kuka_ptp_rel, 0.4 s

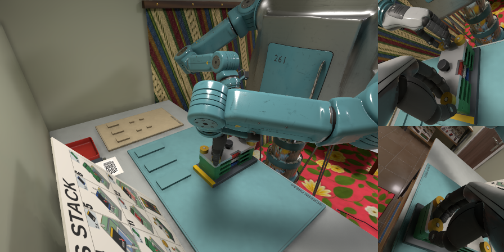R joints 51 37 -72 131 49 -67 11, 311 -26 99, 0 0 -100, 27 96 0, 21, tips 12 30 123, 24 65 125, 7 67 125. L joints 68 10 -63 64 93 -95 -90, 455 27 99, 0 0 -100, 75 66 0, 22, tips 17 -27 124, 24 -64 125, 7 -64 125. Torso joints 323. Base. Camera 752 322 443, -49 -70 -52, -82 58 0

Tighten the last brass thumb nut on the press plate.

R: PTP_REL {A1 11.53, A2 -7.26, A3 -4.61, A4 -19.06, A5 38.57, A6 -5.91, A7 -58.75}
R: GRIP(22.0)
R: SET_thumb({thumb_x 0.0, thumb_y -1.0, thumb_z 0.1})
L: PTP_REL {A1 -10.63, A2 13.13, A3 4.37, A4 27.92, A5 -18.60, A6 22.24, A7 52.88}
L: GRIP(24.9)
L: SET_thumb({thumb_x 0.1, thumb_y 0.9, thumb_z 0.2})
L: SET_index({index_x 0.0, index_y -1.7, index_z 0.1})
L: SET_middle({middle_x 0.0, middle_y -1.9, middle_z 0.0})
